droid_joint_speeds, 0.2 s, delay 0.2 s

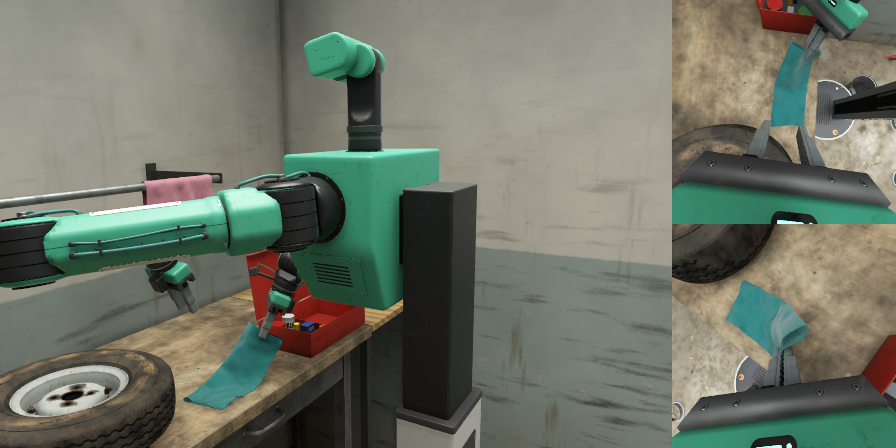R joints 57 41 -94 130 -143 65 52, 404 -52 122, 26 38 -89, 69 -71 -10, 3. L joints 84 56 -95 124 -86 61 -31, 461 153 251, -3 -43 -90, -100 8 0, 38. Torso joints 833. Base. Camera -493 971 656, 53 -83 -17, -84 -54 -2

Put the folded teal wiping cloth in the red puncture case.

[0.28, -0.20, 0.07, -0.03, 0.53, 0.43, 0.10, 1.00, 0.01, 0.00, 0.00, 0.01, 0.00, 0.01, 0.01, 0.65, -0.004, 0.000, 0.000, 0.00]
